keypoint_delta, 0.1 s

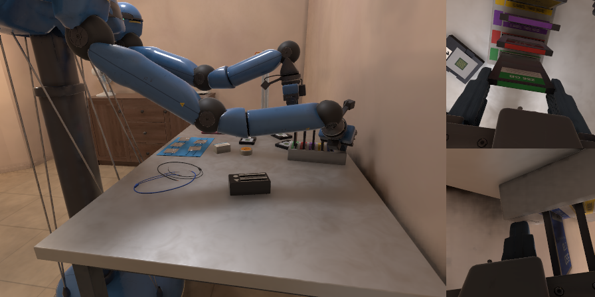R 391 284 825, 52 61 60, -76 0 65, 0. L 244 205 905, 13 99 -5, -33 0 -95, 69. Base. Camera 349, -1 32 95, 100 3 0

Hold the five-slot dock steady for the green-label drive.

R500507501504500496497500502 L503506500502501510495501491 B500500500
